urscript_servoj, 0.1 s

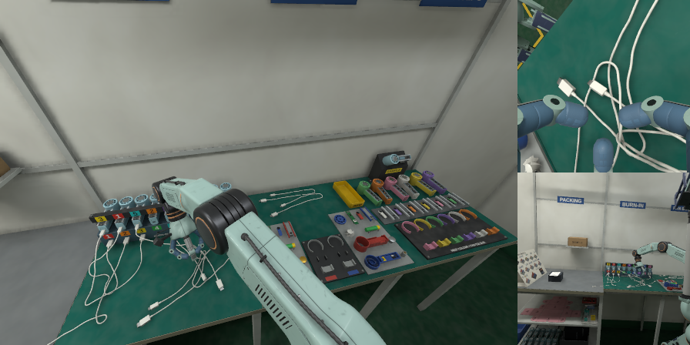R joints -17 60 48 4 94 12, 501 188 80, -52 -5 -85, 85 7 -52, 29, tips 0 -23 132, 19 11 132, -20 11 132. Torso joints 266. Base. Camera 50 169 731, 71 -38 -59, -47 -88 0
servoj([-0.2980, 1.0533, 0.8357, 0.0668, 1.6482, 0.2047])
rq_move(203)
set_thumb([0.000, -0.023, 0.132])
set_index([0.019, 0.011, 0.132])
set_middle([-0.020, 0.011, 0.132])
set_torso([0.266])
set_base([0.000, 0.000, 0.0000])

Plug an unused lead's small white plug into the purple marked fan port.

servoj([-0.2977, 1.0477, 0.8542, 0.0668, 1.6355, 0.2036])
rq_move(204)
set_thumb([0.000, -0.022, 0.132])
set_middle([-0.020, 0.011, 0.133])
set_base([0.000, 0.000, -0.0001])
